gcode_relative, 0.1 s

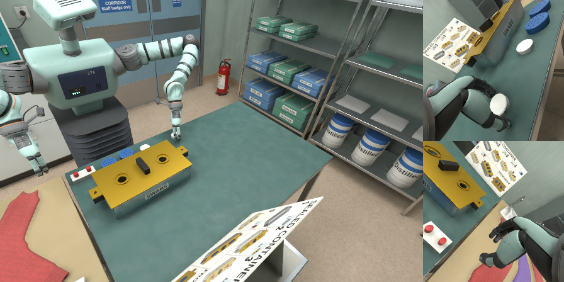R 496 -260 978, -3 0 -100, 100 1 -3, 34, tips 13 16 104, 18 63 105, 3 63 105. L 475 238 858, 0 0 -100, -90 44 0, 56, tips 13 -5 105, 17 -74 105, 3 -74 105. Base. Camera 1175 -193 1517, -55 52 -65, 65 76 6

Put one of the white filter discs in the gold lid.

T1 G91 G1 X0.0 Y0.0 Z0.0 A0.0 B0.0 C0.0 S34.3
T2 G91 G1 X0.0 Y0.0 Z0.0 A0.0 B0.0 C0.0 S51.8
T2 M100 (thumb) 0.0 -2.0 0.0
T2 M100 (index) 0.0 2.5 0.0
T2 M100 (middle) 0.0 2.6 0.0
